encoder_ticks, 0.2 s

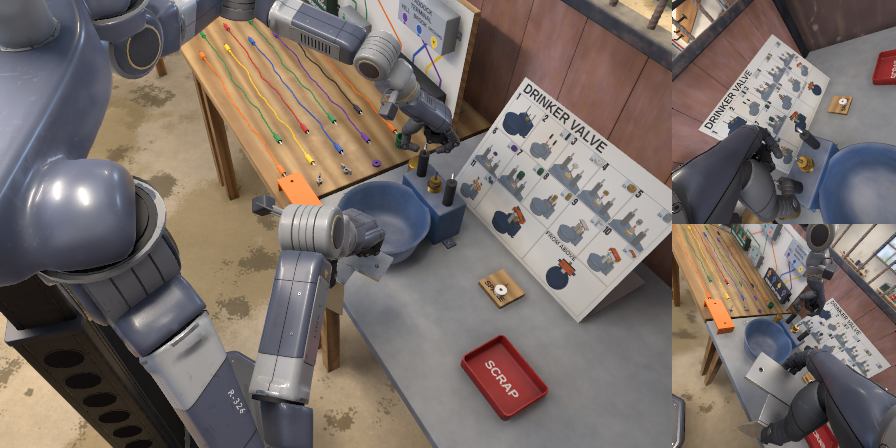R joints 57 52 -95 127 43 -74 21, 365 -65 233, 0 0 -100, 71 71 0, 83, tips 15 -2 125, 24 96 126, 6 96 126, -10 43 56, -22 42 51. L joints 45 77 -98 82 62 -46 26, 594 174 199, -1 1 -100, -94 35 1, 18, tips 17 -24 107, 17 -70 108, 6 -43 74, -10 -40 66, -21 -39 60. Torso joints 719. Base. Camera 225 -578 978, 15 61 -78, 97 -24 -1
2698,2635,967,3492,2532,1210,2282,83,15,-2,125,24,96,126,6,96,126,-10,43,56,-22,42,51,2556,2923,932,2983,2755,1519,2348,18,17,-24,107,17,-70,108,6,-43,74,-10,-40,66,-21,-39,60,719,0,0,2048

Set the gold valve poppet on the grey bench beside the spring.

2696,2636,970,3495,2534,1207,2284,68,17,37,123,23,75,127,6,77,124,-10,44,55,-21,41,51,2503,2895,916,2882,2811,1588,2240,18,16,-24,107,17,-70,107,6,-43,74,-10,-40,66,-21,-39,60,718,0,0,2048
